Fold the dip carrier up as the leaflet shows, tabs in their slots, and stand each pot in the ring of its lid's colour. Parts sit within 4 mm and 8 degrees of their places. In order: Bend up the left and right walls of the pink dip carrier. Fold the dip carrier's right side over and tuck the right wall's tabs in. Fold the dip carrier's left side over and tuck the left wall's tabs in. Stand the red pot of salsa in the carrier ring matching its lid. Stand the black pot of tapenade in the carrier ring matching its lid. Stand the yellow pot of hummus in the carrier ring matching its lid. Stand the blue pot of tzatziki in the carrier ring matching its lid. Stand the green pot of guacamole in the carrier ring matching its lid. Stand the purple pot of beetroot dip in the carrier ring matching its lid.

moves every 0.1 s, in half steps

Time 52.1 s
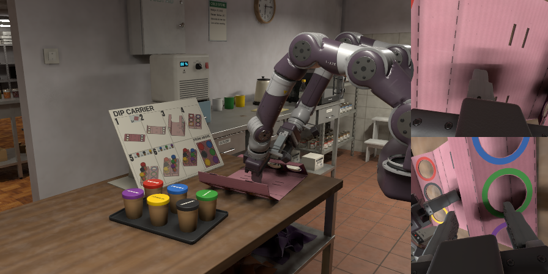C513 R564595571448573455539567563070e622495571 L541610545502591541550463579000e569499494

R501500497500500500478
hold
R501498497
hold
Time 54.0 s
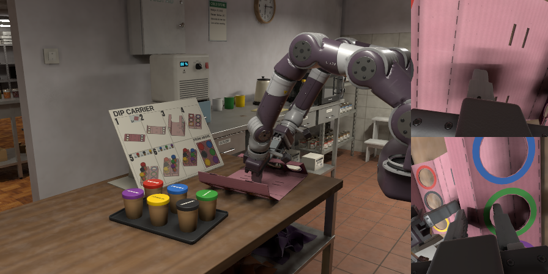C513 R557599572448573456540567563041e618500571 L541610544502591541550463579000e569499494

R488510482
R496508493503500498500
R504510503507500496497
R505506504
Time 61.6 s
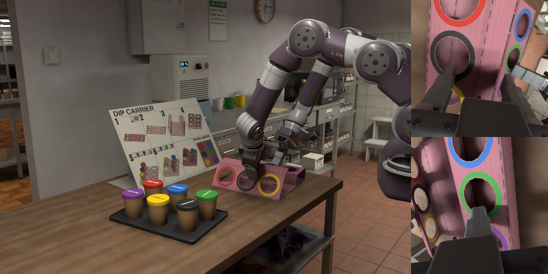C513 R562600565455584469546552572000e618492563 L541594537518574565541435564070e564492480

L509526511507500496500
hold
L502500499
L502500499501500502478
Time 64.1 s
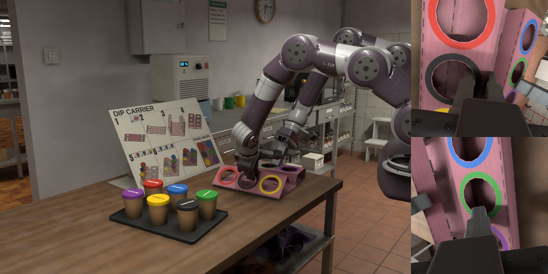C513 R562600565455584469546552572000e618492563 L538601544517575564541435564019e561500485

R503508498 L502498499500500500500
hold
hold
L507496505486500508500
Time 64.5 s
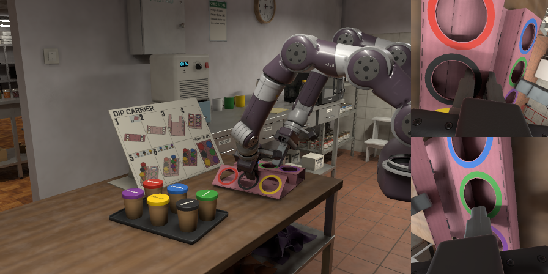C513 R562600565455584469546552572000e618492563 L538601544517575564542436564019e561500485

L510492510473500517500
L516492516468498520500
L519496522471500521500
R500510496500500500500 L519500526471500521500
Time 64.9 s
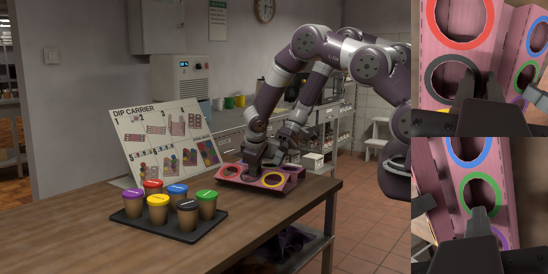C513 R562600566455584469547551572000e619492563 L540600547504590544549460577019e569494491

L519504526471500521500
R501508497 L520510528469500522500
L519514526471502521507
L513516520471502521500
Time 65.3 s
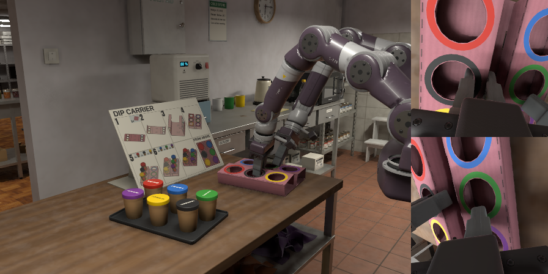C513 R562600565455584469546552572000e618492563 L544603552491597522553486583019e577494501

L507516512471502521500
L503510505481502515500
L501504502
L499502498
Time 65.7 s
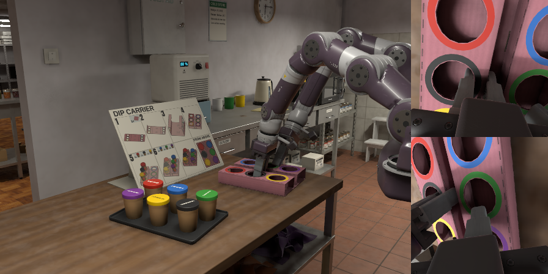C513 R562600565455584469546552572000e619492563 L544606553484598511554499584019e580498507

L498500497
L496498493
L495500491
L494500490
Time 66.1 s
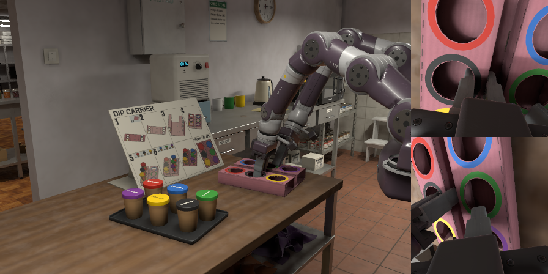C513 R562600565455583468546552572000e618492563 L544606553484598512554499584019e580498507

L493500488
L496500493
L500502500
hold
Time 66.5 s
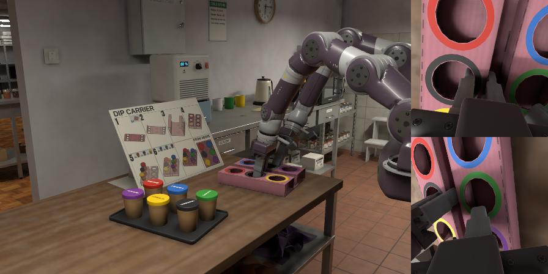C513 R562600565455583468546552572000e618492563 L544606553483598511554500584019e580498507

L500504500
hold
L499506498
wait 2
L501500497500500500500
L502494495500498500514
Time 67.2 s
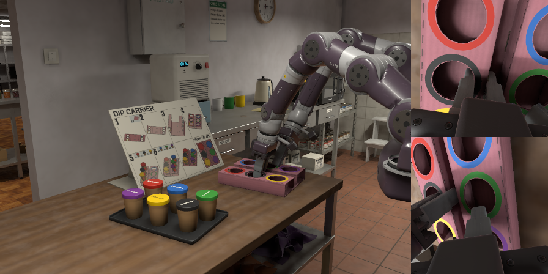C513 R562600565455583468546552572000e618492563 L544606553483598512554499584020e580498507

L503492494498498501510
L503494496
hold
R504504500 L500496500
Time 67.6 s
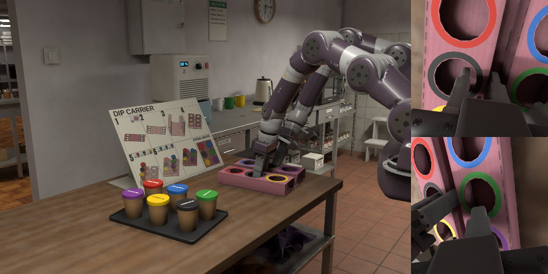C513 R562600565455583468546552572000e618492563 L544605552483598511553500585029e581497506

R508486502 L500478500
R516464507 L500458496
R526442522507502496500 L492450477501498502500
R541436537511506491514 L482450455501498502504
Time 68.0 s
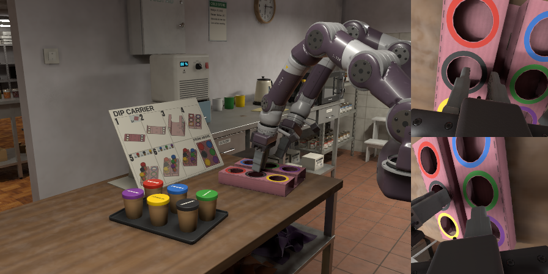C513 R566591569456585472548549573003e623486562 L543597549482598511552500585029e582492503

R553450558516512489507 L470458434501496502500
R561468573522516486500 L462466420502494503509
R566476582524516482500 L457470414502494503500
R567474584524518482515 L456468412501494502508
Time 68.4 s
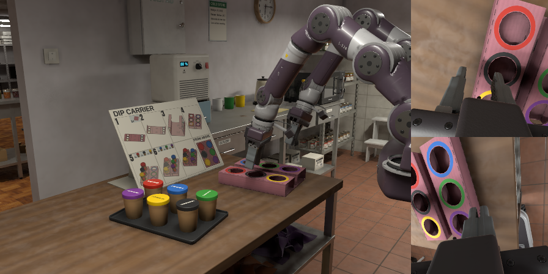C513 R578584586463592490560533573004e632478561 L535589533480597512549499587048e580483492

R566474582524518482500 L458468411501494502500
R568474581527518483517 L460470412500492504507
R568474581527518483500 L458470413500492504500
R567474579524518482508 L458470413499494503507
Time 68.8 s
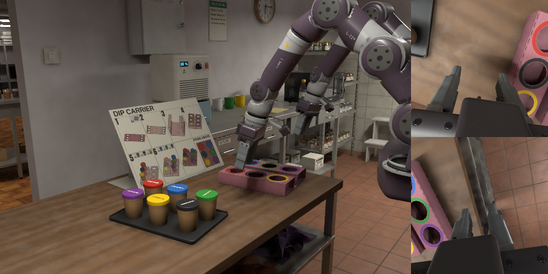C513 R592579603473596511572512568035e639473561 L526583514477597513545499589062e578476480

R560478570521516484500 L458470413499494503500
R548480558518512488505 L457470414500494504507
R528486535512508493500 L462472423500494504500
R511494512 L470476439499494503505
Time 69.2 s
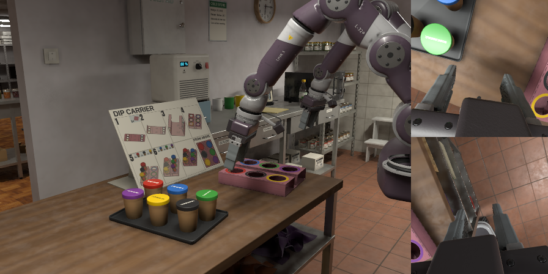C513 R600576614481596522577501563040e642471562 L518576497474596512541499591074e578472469

L484488463
R502500499502500499500
hold
R502498499 L500498500
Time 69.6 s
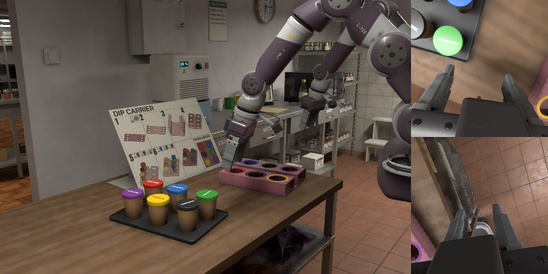C513 R600576614481596523577500563040e642471562 L516576494474596511540500591074e578471467

hold
hold
B500501499
B500509490
B500524475
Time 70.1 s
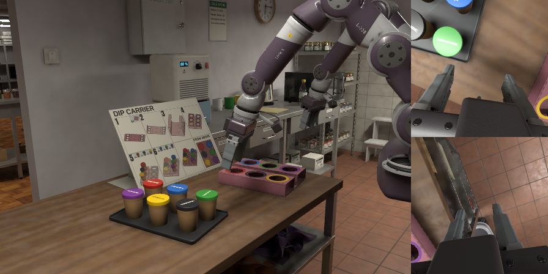C513 R601576614482596523578500563040e642471561 L516575495474596511541500591074e577471467

B500539460
B501548451
B501549449
B501542457
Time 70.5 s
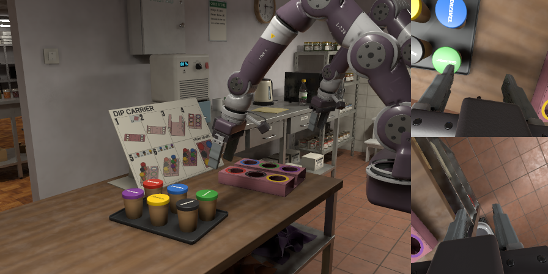C513 R608575603485596526586500552040e642471546 L508576497476596515553500585074e564471462

B500528471
B500512487
hold
hold
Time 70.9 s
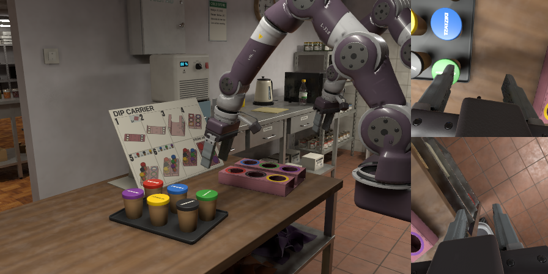C513 R611576600486596526588500547040e642471541 L505576500477596516558500582074e560471461

hold
hold
hold
hold
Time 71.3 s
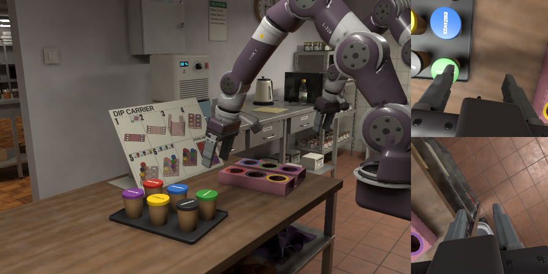C513 R611576600486596526588500547040e642471541 L505576499477596516558500582074e560471461

hold
L498498501
L476504502501498502500
L450512505502496503500
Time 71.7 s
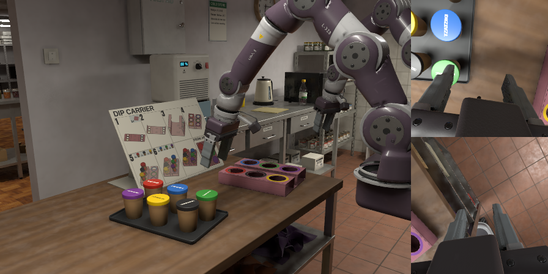C513 R611576600486596526588500547040e642471541 L503576500476596516557500582074e558472461

L429518508502496503500
L415520511503494505500
L408520512505494504500
L407520510506494506500
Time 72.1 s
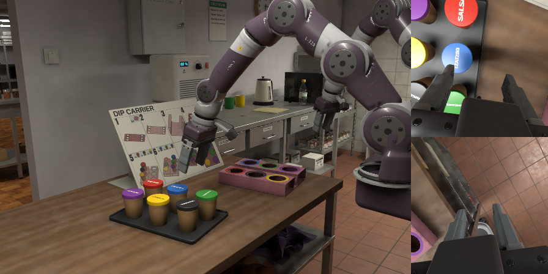C513 R611576600486596526588500547040e642471541 L485581502474595517554500584074e548481464

L407520510504494507500
L410520511504492507500
L421518510504494507500
L438512507503496505500
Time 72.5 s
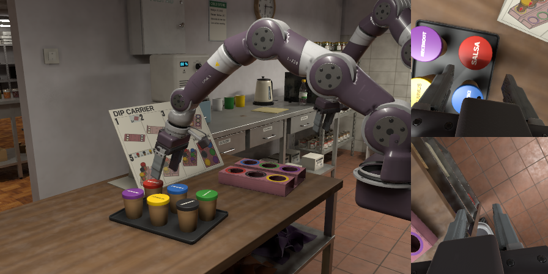C513 R611576600486596526588500547040e642471541 L466586504470594518550500586074e537494466

L465504503
L488500500502498503500
hold
hold
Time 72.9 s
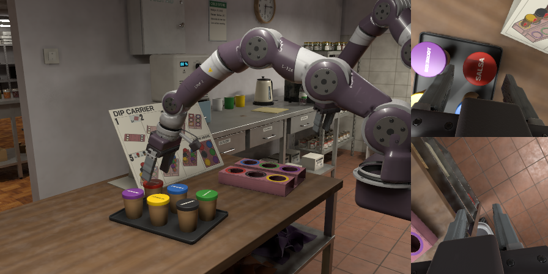C513 R611576600486596526588500547040e642471541 L462587504468593518549500587074e534497466

hold
hold
L496518505
L489536509
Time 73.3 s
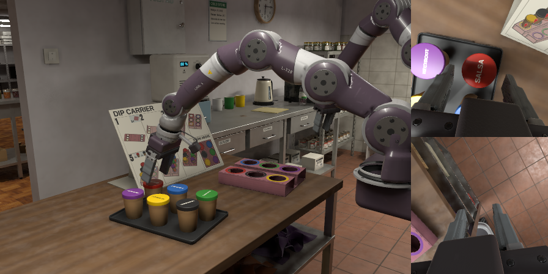C513 R611576600486596526588500547040e642471541 L461589505468593518549500587074e534498467

L487544510
L488542507
L493526504
L500510500
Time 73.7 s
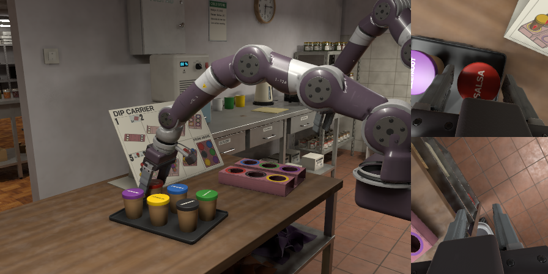C513 R611576600486596526588500547040e642471541 L458597506468593518549500587074e530506469

hold
hold
hold
L500498500500500500481
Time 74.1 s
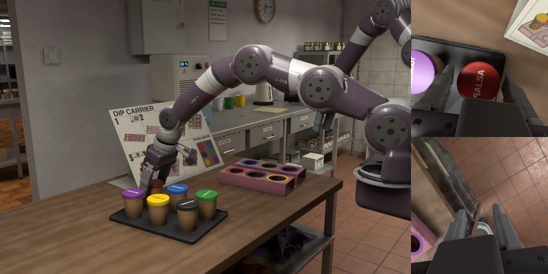C513 R611576600486596526588500547040e642471541 L458597506468593518549500587068e530506469

hold
hold
hold
L503494498500500500494
L503474498
